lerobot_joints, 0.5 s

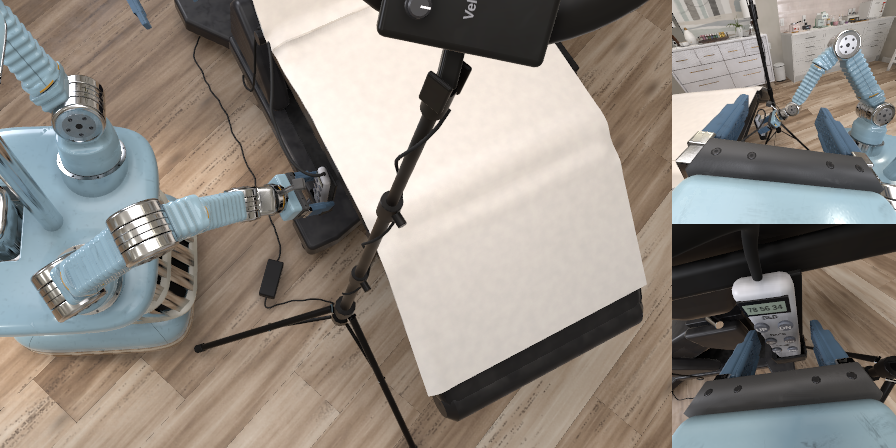R joints -31 33 -9 121 20 -27 152, 592 16 620, 79 32 -53, 38 -92 0, 70. L joints 7 -31 -18 112 55 89 72, 293 258 981, 43 -89 -13, -87 -38 -30, 94. Torso joints 248. Camera 449 -606 2181, 11 33 -94, 99 -7 9
{"right_j1.pos": -30.9, "right_j2.pos": 33.4, "right_j3.pos": -8.8, "right_j4.pos": 121.2, "right_j5.pos": 19.6, "right_j6.pos": -26.8, "right_j7.pos": 151.7, "right_grip.pos": 75, "left_j1.pos": 7.3, "left_j2.pos": -30.5, "left_j3.pos": -18.4, "left_j4.pos": 111.6, "left_j5.pos": 55.2, "left_j6.pos": 89.4, "left_j7.pos": 71.7, "left_grip.pos": 100, "t1.pos": 247.5}

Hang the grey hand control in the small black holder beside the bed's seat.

{"right_j1.pos": -30.5, "right_j2.pos": 25.1, "right_j3.pos": -7.2, "right_j4.pos": 134.8, "right_j5.pos": 19.0, "right_j6.pos": -32.5, "right_j7.pos": 151.9, "right_grip.pos": 75, "left_j1.pos": 7.3, "left_j2.pos": -30.6, "left_j3.pos": -18.4, "left_j4.pos": 111.6, "left_j5.pos": 55.2, "left_j6.pos": 89.4, "left_j7.pos": 71.7, "left_grip.pos": 100, "t1.pos": 247.5}
